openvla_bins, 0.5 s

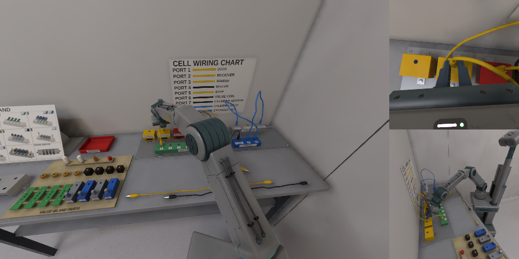R -199 -27 821, -17 31 94, 96 -17 23, 13. Base. Head 14 37. Camera 579, 0 -79 -61

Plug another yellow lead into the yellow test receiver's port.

128 132 131 128 128 128 0 128 128 128 128 128
